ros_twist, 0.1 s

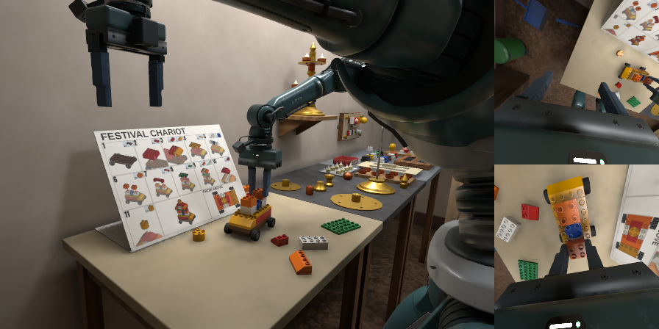R 457 -54 101, -1 0 -100, 98 19 -1, 30. L 423 332 344, 1 0 -100, 19 -98 0, 88. Base. Camera -24 586 346, 62 -76 -21, -77 -64 3

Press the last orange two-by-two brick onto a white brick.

right_twist: {linear: {x: 0.000, y: 0.000, z: -0.021}, angular: {x: 0.00, y: 0.00, z: 0.00}}
right_gripper: {position: 0.001}
left_twist: {linear: {x: 0.000, y: 0.000, z: 0.000}, angular: {x: 0.00, y: 0.00, z: 0.00}}
left_gripper: {position: 0.088}
cmd_vel: {linear: {x: 0.000, y: 0.000}, angular: {z: 0.00}}
